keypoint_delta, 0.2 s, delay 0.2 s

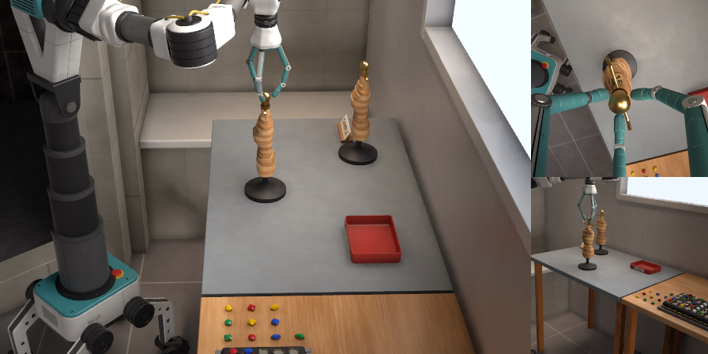R 0 964 1913, 0 100 0, 69 0 -73, 34, tips 0 -23 199, 19 12 199, -21 12 200. Base. Camera 1285, 0 54 84, 100 0 0

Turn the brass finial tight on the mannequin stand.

R500501500478501451521501547t500497501i502501501m498501500 B500500500
